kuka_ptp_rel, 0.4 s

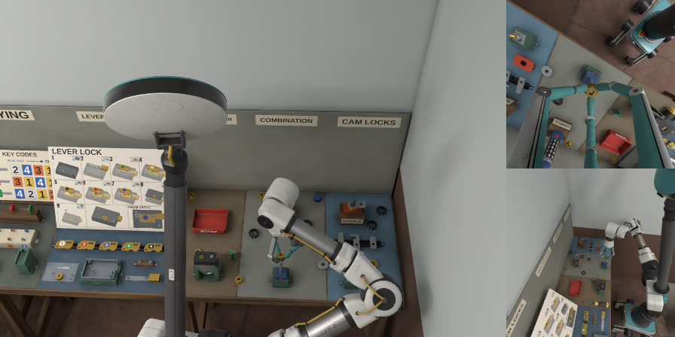R joints 148 56 -81 124 130 -109 -23, 490 -207 150, 0 0 -100, -17 99 0, 18, tips 0 -13 199, 14 9 199, -14 9 199. Torso joints 106. Base. Camera -489 -403 1668, 64 18 -74, 23 -97 -3

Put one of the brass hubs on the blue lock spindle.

PTP_REL {A1 -0.77, A2 0.99, A3 -0.10, A4 0.96, A5 -0.76, A6 0.89, A7 0.15}
GRIP(3.0)
